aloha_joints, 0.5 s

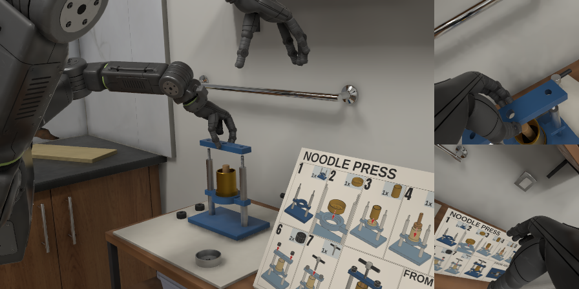R joints 157 29 -129 86 119 -71 42, 523 -157 461, 0 0 -100, 100 0 0, 81, tips 13 -10 103, 18 89 104, 3 90 105, -11 90 102, -24 88 86. L joints 123 59 -118 104 75 -62 80, 582 278 231, 11 -24 -97, -91 -42 0, 26, tips 12 -20 105, 19 -58 105, 6 -58 105, -8 -35 47, -18 -35 43. Torso joints 638. Base. Camera 191 -936 515, 28 93 -22, 95 -30 -4
[2.151, 1.028, -2.057, 1.821, 1.304, -1.077, 1.389, 0.32, 0.012, -0.020, 0.105, 0.019, -0.058, 0.105, 0.006, -0.058, 0.105, -0.008, -0.035, 0.047, -0.018, -0.035, 0.043, 2.745, 0.512, -2.256, 1.497, 2.082, -1.243, 0.739, 1.00, 0.013, -0.010, 0.103, 0.018, 0.089, 0.104, 0.003, 0.090, 0.105, -0.011, 0.090, 0.102, -0.024, 0.088, 0.086, 0.638, 0.000, 0.000, 0.000]

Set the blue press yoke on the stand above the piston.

[2.136, 1.025, -2.061, 1.836, 1.276, -1.077, 1.433, 0.14, 0.016, -0.051, 0.092, 0.018, -0.042, 0.100, 0.005, -0.042, 0.098, -0.008, -0.035, 0.047, -0.018, -0.035, 0.043, 2.746, 0.513, -2.256, 1.499, 2.082, -1.243, 0.740, 1.00, 0.013, -0.010, 0.103, 0.018, 0.089, 0.104, 0.003, 0.090, 0.105, -0.011, 0.090, 0.102, -0.024, 0.088, 0.086, 0.638, 0.000, 0.000, 0.000]
